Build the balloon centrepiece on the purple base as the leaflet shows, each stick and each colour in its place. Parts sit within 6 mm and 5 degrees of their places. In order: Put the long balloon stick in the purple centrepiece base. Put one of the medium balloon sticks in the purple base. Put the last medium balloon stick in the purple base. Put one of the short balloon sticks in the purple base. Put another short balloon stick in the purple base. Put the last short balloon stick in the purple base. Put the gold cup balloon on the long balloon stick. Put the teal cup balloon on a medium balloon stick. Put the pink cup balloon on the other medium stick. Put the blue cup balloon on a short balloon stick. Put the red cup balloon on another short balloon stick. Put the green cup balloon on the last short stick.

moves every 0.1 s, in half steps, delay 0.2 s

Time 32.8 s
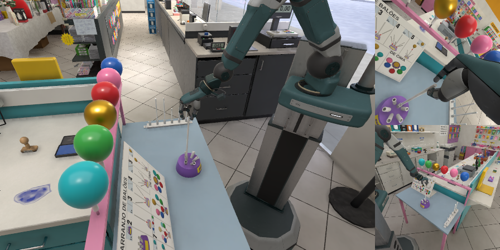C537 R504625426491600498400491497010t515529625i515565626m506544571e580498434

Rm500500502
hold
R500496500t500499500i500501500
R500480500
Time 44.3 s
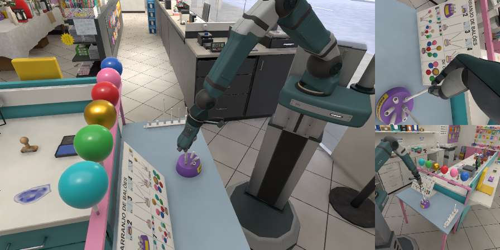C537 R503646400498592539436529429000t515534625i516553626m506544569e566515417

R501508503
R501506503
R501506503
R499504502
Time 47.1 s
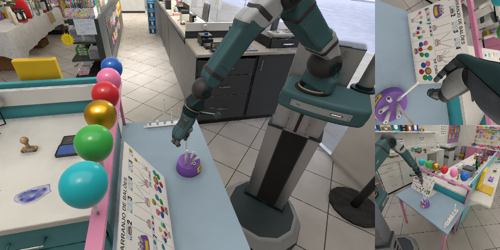C537 R497635401500593537431527432011t515528624i515565625m507544574e569510419

R443486594493534503500
R455492601492534505500
R465494605492536505500
R471494609491536506500
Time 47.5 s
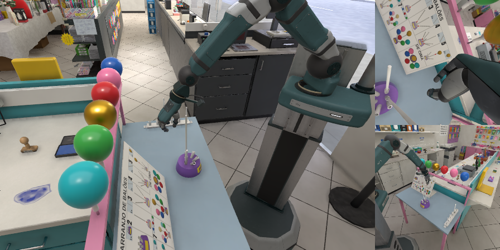C537 R485631418508595531416523450011t515528624i515565625m507544574e566512428

R478498610493534508500
R480500610493532508500
R482500611494534506500
R486500611494534506500
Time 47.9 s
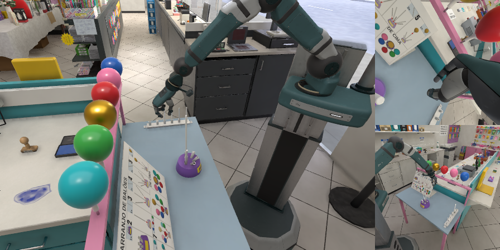C537 R478630441511597522405517473011t515528624i515565625m507544574e564514438

R488500612493532508500
R489502610495532509500
R489504610495532509500
R489504610495532509500
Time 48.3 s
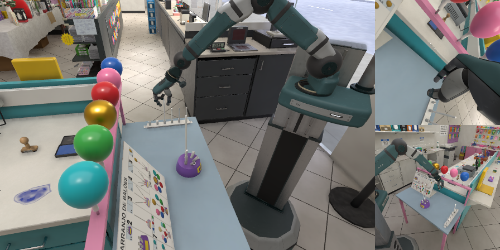C537 R475630467511599513401511501011t515528624i515565625m507544574e563518451

R490506609495530509500
R492510610495530509500
R493514608495528509500
R492522605495526509500
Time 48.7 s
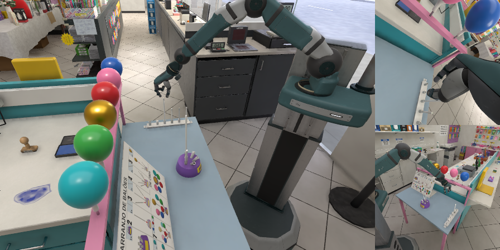C537 R472631490507600506403506524011t515528624i515565625m507544574e563523462

R492530598497526510500
R496540577498520508500
R497546555499512506500
R499546529500506504500
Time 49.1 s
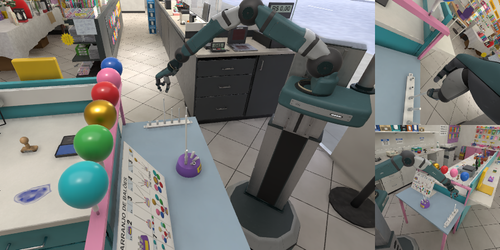C537 R470637511502600501410501543011t515528624i515565625m507544574e561534471

R500540512
R502524504500500500500
hold
hold
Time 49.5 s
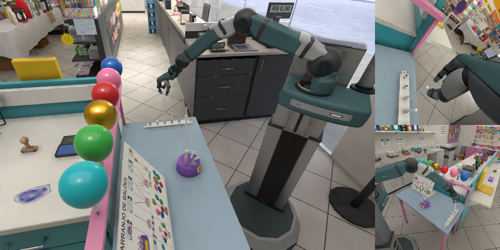C537 R470645517500600500411500547011t515528624i515565625m507544574e560540474

R500500500
R499502502t500502500i500499500
R496516500t500501500
R494532499t500501500
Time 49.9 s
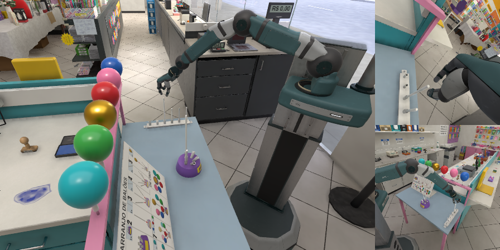C537 R470646517500600500411500546011t515529624i515565625m507544574e560541474

R496538500
R498534499
R500520500
hold
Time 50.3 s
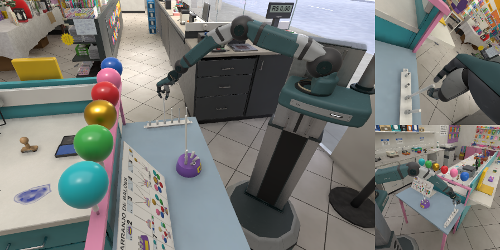C537 R469654517500600500411500546010t515529624i515564625m507544574e558547475

hold
Rt500505500i500495500
hold
Rt500505500i500495500
Rt500505500i501495500
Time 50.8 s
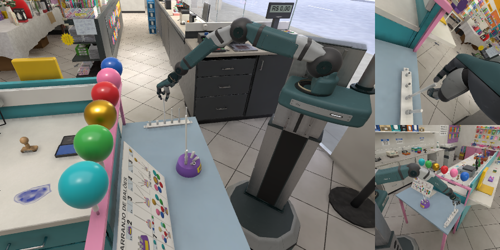C537 R469655517500600500411500546008t515530624i515564625m507544574e558548475

Rt500505500i501495500
Rt500505500i501495500
Rt500501500i500498500
Rt500504498i500496498m500500498
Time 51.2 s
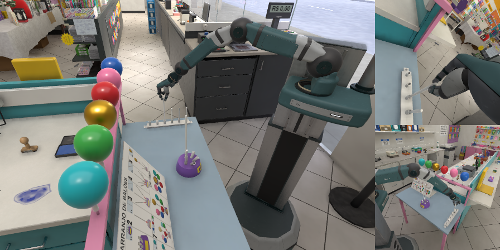C537 R469655517500600500411500546000t515536625i516557626m507544574e558548475

Rm500500497
Rt500507498i501494498
Rm500500497
hold
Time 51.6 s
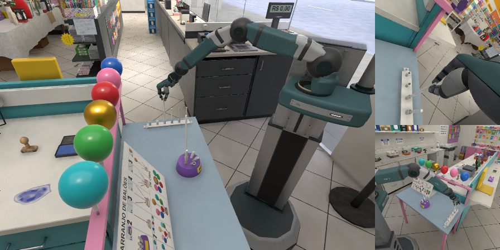C537 R469655517500600500411500546000t515537624i516556625m507544573e558548475

hold
R500480500t501505499m500500498
R500458500
R500446496499502502500
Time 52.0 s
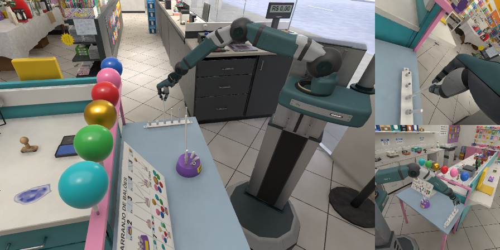C537 R469655517500600500411500546000t515538625i516556626m507544570e558548475

R502444489497502501500
R508444472493506500500
R518446455489510503500
R532452435486514501500
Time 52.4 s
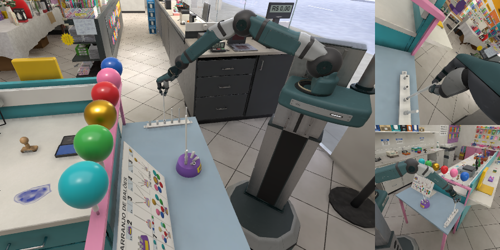C537 R469643515499600499412500548000t515537625i516556626m507544568e561536472

R545460422479516499500
R554468416479518496500
R558476411479518496500
R560484412479518496500
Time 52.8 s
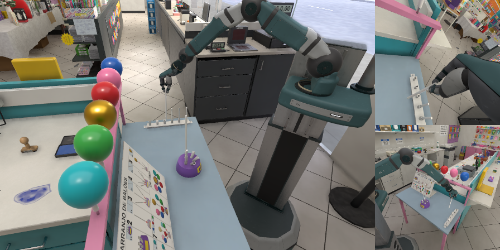C537 R477633500497599487418505557000t515537625i516556626m507544568e566520465

R561490411480518495500
R559494410479518492500
R558500409481516493500
R555512409483514494500
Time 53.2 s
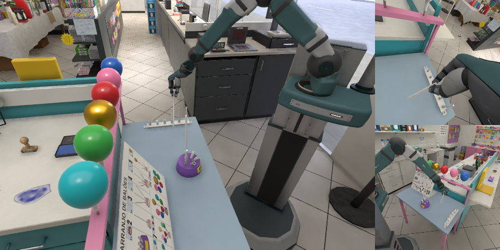C537 R490629481496596472427516566000t515537625i516556626m507544568e572509457

R550522413485510493500
R536534428490506494500t502506498
R521542445493500496500
R509544461
